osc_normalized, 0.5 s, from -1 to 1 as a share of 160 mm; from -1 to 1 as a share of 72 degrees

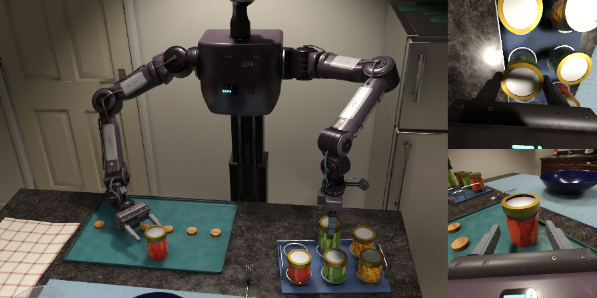R 509 -262 67, 63 75 -20, 76 -65 0, 78. L 489 323 140, 0 0 -100, 100 0 0, 69. Base. Camera 1720 224 1101, -85 -16 -49, -16 99 -4

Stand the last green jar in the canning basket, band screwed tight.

[0.162, 0.198, -0.074, 0.000, 0.000, 0.000, -0.41, 0.004, 0.007, -0.255, 0.000, 0.000, 0.000, -0.02, 0.000, 0.000, 0.000]
